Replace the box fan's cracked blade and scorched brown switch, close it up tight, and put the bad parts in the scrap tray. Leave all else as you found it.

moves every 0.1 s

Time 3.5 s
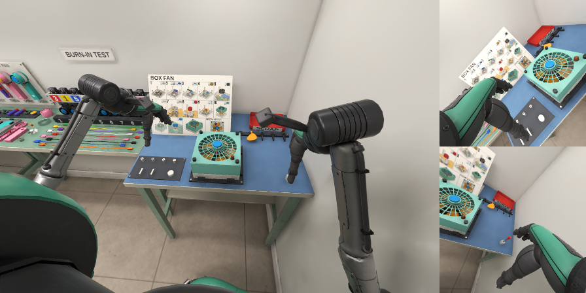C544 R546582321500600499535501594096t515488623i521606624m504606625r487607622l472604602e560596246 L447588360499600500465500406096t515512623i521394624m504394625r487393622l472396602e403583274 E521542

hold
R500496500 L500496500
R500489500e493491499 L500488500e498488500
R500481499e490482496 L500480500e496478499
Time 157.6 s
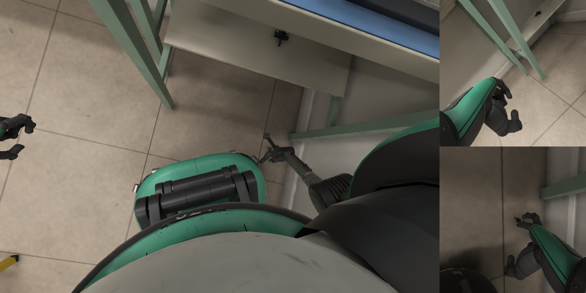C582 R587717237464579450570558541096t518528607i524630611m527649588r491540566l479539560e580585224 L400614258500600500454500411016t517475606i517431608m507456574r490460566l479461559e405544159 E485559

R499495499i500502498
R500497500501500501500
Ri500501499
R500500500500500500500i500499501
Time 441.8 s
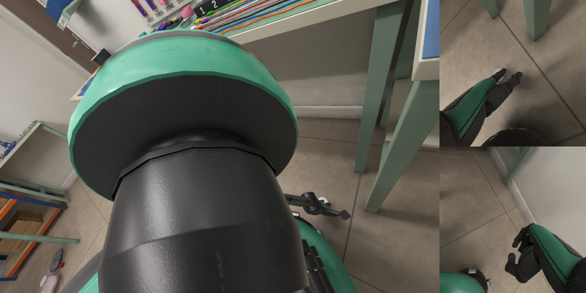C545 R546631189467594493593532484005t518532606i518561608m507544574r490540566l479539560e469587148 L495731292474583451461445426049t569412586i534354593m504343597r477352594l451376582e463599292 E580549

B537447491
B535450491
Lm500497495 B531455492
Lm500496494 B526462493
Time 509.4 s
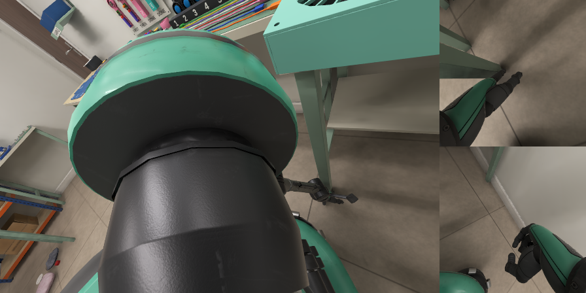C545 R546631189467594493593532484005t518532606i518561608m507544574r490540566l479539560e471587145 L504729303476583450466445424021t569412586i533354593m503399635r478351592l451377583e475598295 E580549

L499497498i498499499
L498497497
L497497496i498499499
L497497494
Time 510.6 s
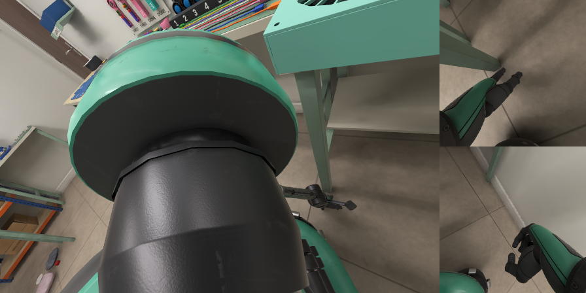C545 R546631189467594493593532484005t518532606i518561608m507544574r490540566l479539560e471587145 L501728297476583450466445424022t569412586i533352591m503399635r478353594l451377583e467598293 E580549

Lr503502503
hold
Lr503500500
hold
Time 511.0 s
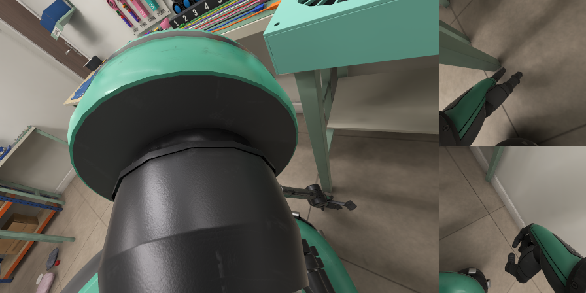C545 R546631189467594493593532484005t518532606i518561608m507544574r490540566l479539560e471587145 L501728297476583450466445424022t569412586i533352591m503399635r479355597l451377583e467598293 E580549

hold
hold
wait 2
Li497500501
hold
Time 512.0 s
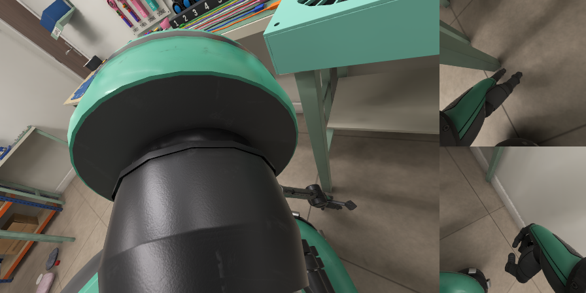C545 R546631189467594493593532484005t518532606i518561608m507544574r490540566l479539560e471587145 L501728297476583450466445424021t569412586i533354594m503399635r479354596l451377583e467598293 E580549

Li497501502r503501501
Lr502499499
Lr502499499
Li498499499r503500501
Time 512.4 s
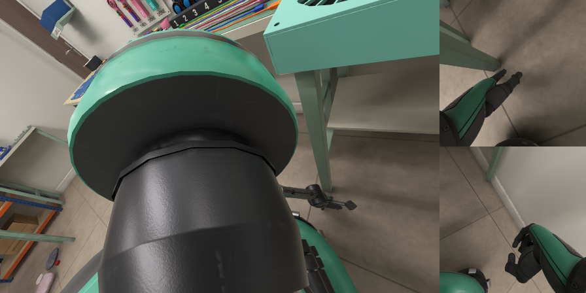C545 R546631189467594493593532484005t518532606i518561608m507544574r490540566l479539560e471587145 L501728297476583450466445424020t569412586i533355595m503399635r478354596l451377583e467598293 E580549

Lr503500500
Lr502499499
Li498499499
Li498499499r502499499
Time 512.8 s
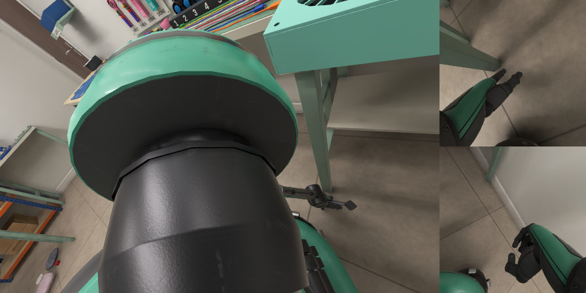C545 R546631189467594493593532484005t518532606i518561608m507544574r490540566l479539560e471587145 L501728297476583450466445424021t569412586i533354594m503399635r478355598l451377583e467598293 E580549

Lr502499499
Li498499499
Li498499499
hold
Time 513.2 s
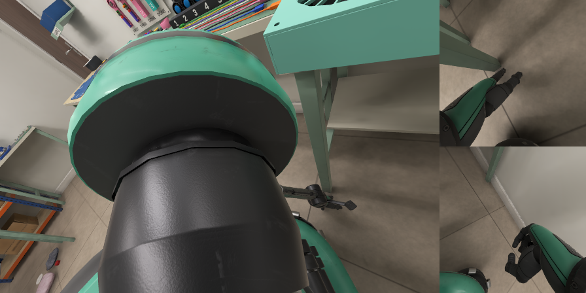C545 R546631189467594493593532484005t518532606i518561608m507544574r490540566l479539560e471587145 L501728297476583450466445424021t569412586i533353592m503399635r478355597l451377583e467598293 E580549

Li498499499r502499499
hold
hold
Lr502499499
hold
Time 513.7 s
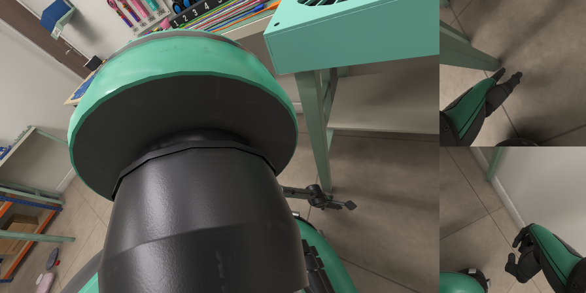C545 R546631189467594493593532484005t518532606i518561608m507544574r490540566l479539560e471587145 L501728297476583450466445424022t569412586i533352591m503399635r478354596l451377583e467598293 E580549

hold
Lr502499499
Li497500501
hold
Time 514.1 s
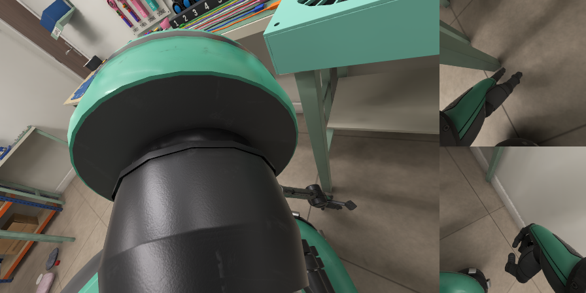C545 R546631189467594493593532484005t518532606i518561608m507544574r490540566l479539560e471587145 L501728297476583450466445424022t569412586i533352591m503399635r478353595l451377583e467598293 E580549

Li497501502r502499499
Li497502503
L500494500
L500484499r502499499
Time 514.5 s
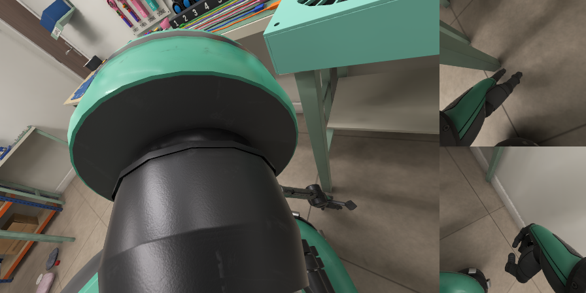C545 R546631189467594493593532484005t518532606i518561608m507544574r490540566l479539560e471587145 L501727297476583450466445424021t569412586i532354594m503399635r478353594l451377583e465598293 E580549

L498475499i497501501e467492506
L498470499i497501501r502499499e466489508
L499468499i497501502r502499499
L499468499i497502502
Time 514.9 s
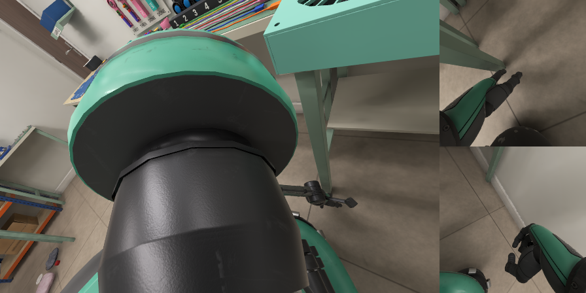C545 R546631189467594493593532484005t518532606i518561608m507544574r490540566l479539560e471587145 L501715297476584451466445424020t569412586i532356595m503399635r478352593l451377583e451594295 E580549

L499469499r502499499
L499469499i498499499
L499471499i498499499r502499499
L499476499
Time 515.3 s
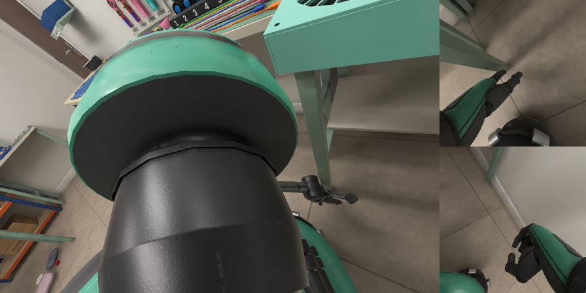C545 R546631189467594493593532484005t518532606i518561608m507544574r490540566l479539560e471587145 L501702296476584451466445424020t569412586i532356596m503399635r477351591l451377583e441589297 E580549

L499484500
L500492500i498500501
Li497501501
L500500500500499500500i498500500r503500501
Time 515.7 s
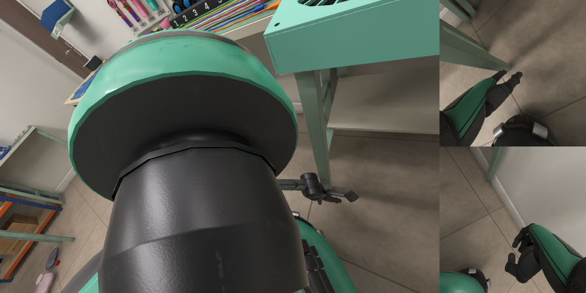C545 R546631189467594493593532484005t518532606i518561608m507544574r490540566l479539560e471587145 L500698296476583450466445424019t569412586i531358598m503399635r477350591l451377583e439587297 E580549

Li498499499r503501501
L500500500500500500500i498498497r503502503
Li498498497r503502503
Li498498498r503502503
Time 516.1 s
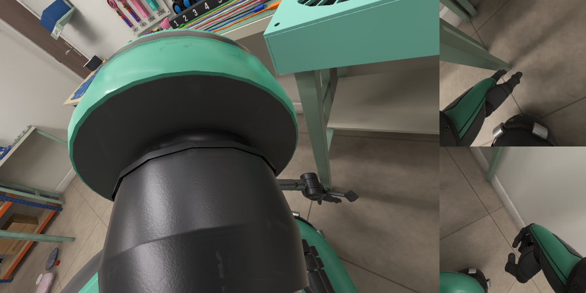C545 R546631189467594493593532484005t518532606i518561608m507544574r490540566l479539560e471587145 L500698296476583450466445424019t569412586i531357596m503399635r478352593l451377583e439587297 E580549

Li497501501r503502503
Li497501501r503502503
Li497501501r503502503 B500496506
Li497501501 B500489517
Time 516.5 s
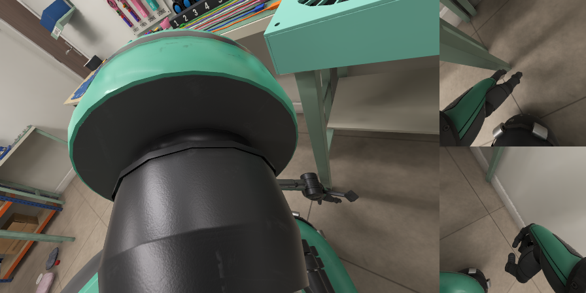C545 R546631189467594493593532484005t518532606i518561608m507544574r490540566l479539560e471587145 L500698296476583450466445424019t569412586i531357597m503399635r478354596l451377583e439587297 E580549

B500480531
Lr503500500 B500471543
Li497501501r502499499 B500464553
B501458562
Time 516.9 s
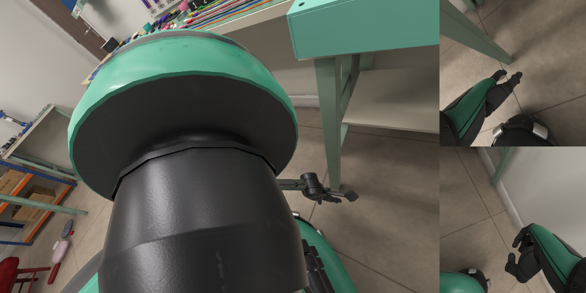C545 R546631189467594493593532484005t518532606i518561608m507544574r490540566l479539560e471587145 L500698296476583450466445424018t569412586i531359598m503399635r477354596l451377583e439587297 E580549

B501454569
Li498501501r502499499 B502451574
B502450576
B502450576
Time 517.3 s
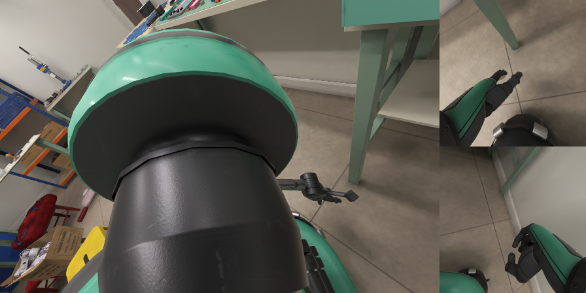C545 R546631189467594493593532484005t518532606i518561608m507544574r490540566l479539560e471587145 L500698296476583450466445424018t569412586i531360599m503399635r477353594l451377583e439587297 E580549

Li498501501 B501453573
B501456567
B501461560
Li498501501r503500501 B501467550
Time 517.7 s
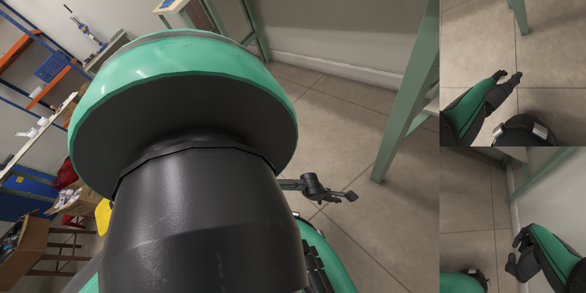C545 R546631189467594493593532484005t518532606i518561608m507544574r490540566l479539560e471587146 L500698296476583450466445424017t569412586i531361600m503399635r477353594l451377583e439587298 E580549

B500475539
Lr503500500 B500483526
Li498501501r502499499 B500492513
Lr502499499
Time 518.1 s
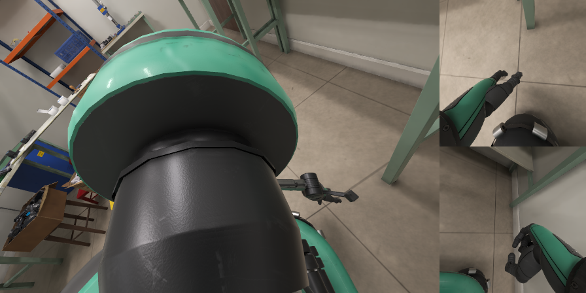C545 R546631189467594494593532484005t518532606i518561608m507544574r490540566l479539560e471587146 L500698296476583450466445424016t569412586i531363602m503399635r478353595l451377583e439587298 E580549

L500500500
Li498500501r502499499
hold
Lr502499499
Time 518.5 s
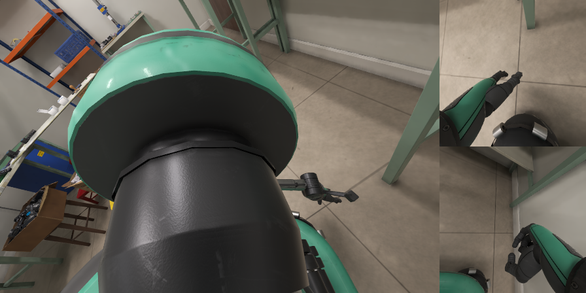C545 R546631189467594493593532484005t518532606i518561608m507544574r490540566l479539560e471587145 L500698296476583450466445424016t569412586i530364603m503399635r478352593l451377583e439587297 E580549

Li498497498r502499499
hold
Li498497497r502499499
Li498497497r502500500
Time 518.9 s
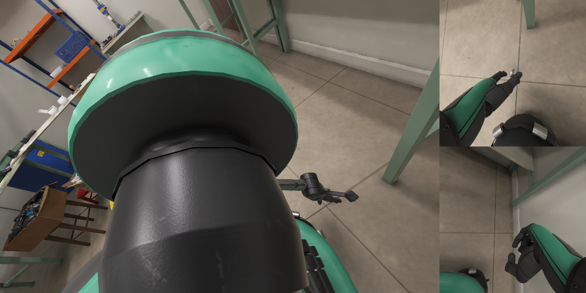C545 R546631189467594493593532484005t518532606i518561608m507544574r490540566l479539560e471587145 L500698296476583450466445424018t569412586i528361601m503399635r480351592l451377583e439587297 E580549

hold
Lr501501501
Li500499499r501502502
Li500499499r500502503
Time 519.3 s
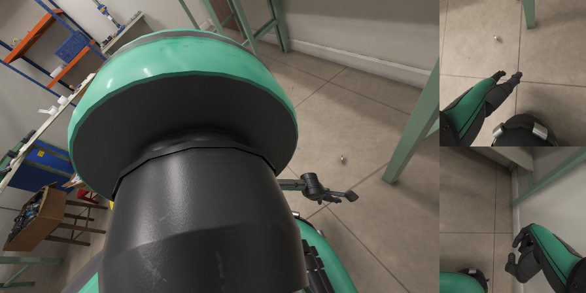C545 R546631189467594493593532484005t518532606i518561608m507544574r490540566l479539560e471587145 L500698296476583450466445424019t569412586i527358598m503399635r482352594l451377583e439587297 E580549

Li500499499r500502503
Li500499499r500502503
Lr500499499
Lr500499499
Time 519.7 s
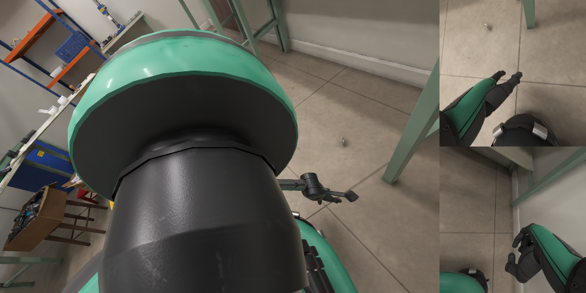C545 R546631189467594493593532484005t518532606i518561608m507544574r490540566l479539560e471587145 L500698296476583450466445424019t569412586i527357597m503399635r482354596l451377583e439587297 E580549

Lr500499499
Lr500499499
hold
Lr500499499
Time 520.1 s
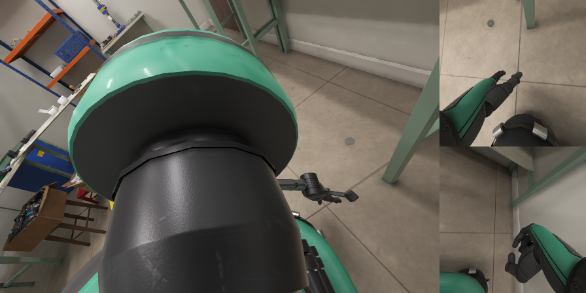C545 R546631189467594493593532484005t518532606i518561608m507544574r490540566l479539560e471587145 L500698296476583450466445424019t569412586i527357597m503399635r482352594l451377583e439587297 E580549

Lr500499499
Lr500499499
Lr500499499 B500502499
B500507496
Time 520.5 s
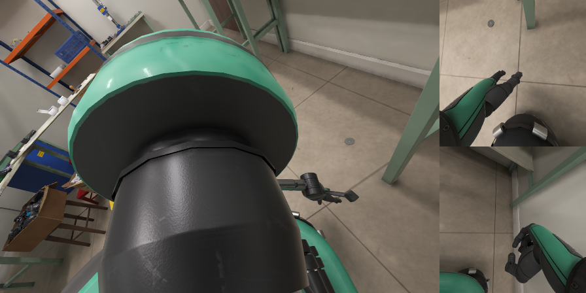C545 R546631189467594494593532484005t518532606i518561608m507544574r490540566l479539560e471587145 L500698296476583450466445424019t569412586i527357597m503399635r482351593l451377583e439587297 E580549

B500514492
Lr500499499 B499521488
B499529484
B499536480
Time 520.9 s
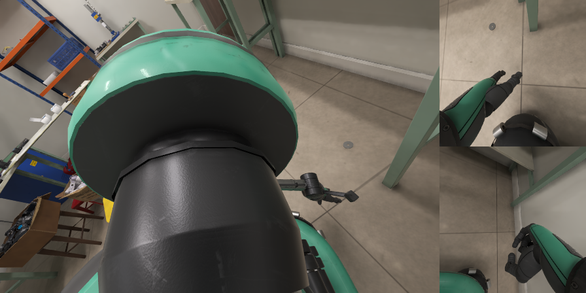C545 R546631189467594494593532484005t518532606i518561608m507544574r490540566l479539560e472587144 L500698296476584450466445424019t569412586i527357597m503399635r482351592l451377583e439587296 E580549

Lr500501501 B500542476
B500548473
Lr500501502 B500553470
Lr500502503 B500558468
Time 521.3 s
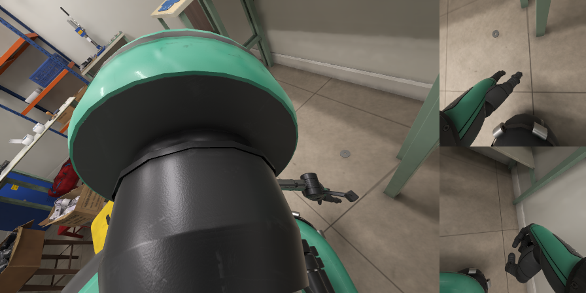C545 R546631189467594494593532484005t518532606i518561608m507544574r490540566l479539560e473587143 L500698296476583450466445424019t569412586i527357597m503399635r482352594l451377583e439587294 E580549

B500561466
Lr500500499 B500565464
Lr500499499 B500567462
B500569461
